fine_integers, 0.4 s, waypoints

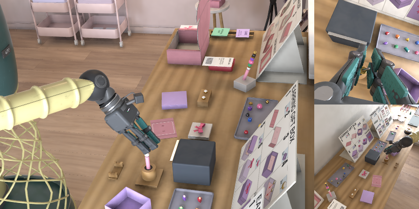R 769 -323 134, 60 -4 -80, -7 -100 0, 13. Camera 1055 -1343 945, -20 82 -54, 98 19 -8
76888,-32311,13402,29547,-1027,9924,1340

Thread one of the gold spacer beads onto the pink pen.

76887,-32308,12707,29555,-1028,9926,868
